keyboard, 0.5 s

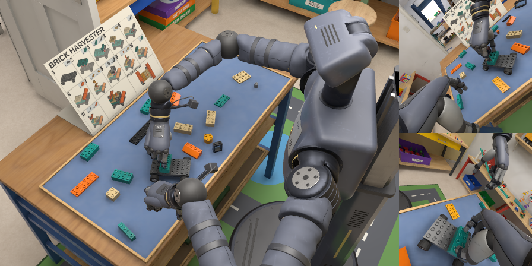R -112 1039 780, 1 100 0, -9 1 -100, 21, tips 15 21 124, 15 71 126, 7 44 67, -10 42 60, -22 40 55. L -92 978 569, 0 100 1, 77 0 -64, 76, tips 15 -1 124, 24 -92 125, 7 -93 125, -10 -40 66, -22 -39 59. Base. Camera 1859, 0 76 65, 100 0 0

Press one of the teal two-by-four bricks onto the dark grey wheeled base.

R> f2 s1 x15 thumb 0 3 0 index 1 -3 -1 middle 0 0 -1 ring 0 0 -1 little 0 1 -2 L> x1
